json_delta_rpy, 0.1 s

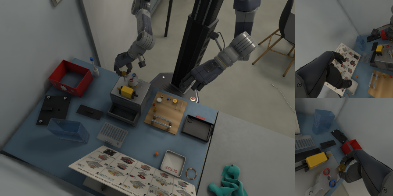R 507 -77 222, 0 0 -100, 76 -65 0, 17, tips 14 29 124, 24 63 126, 6 61 125, -10 43 56, -22 42 51. L 457 270 414, 25 -9 -97, -91 33 -26, 64, tips 15 -7 125, 24 -86 126, 7 -86 126, -10 -41 66, -21 -39 59. Base. Camera 898 404 1068, -38 -30 -88, -67 74 4

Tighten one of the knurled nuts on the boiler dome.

{"right": {"position": {"x": 0.0, "y": 0.8, "z": 0.0}, "grip": 0.03, "thumb": {"thumb_x": -0.1, "thumb_y": -1.6, "thumb_z": 0.5}}}
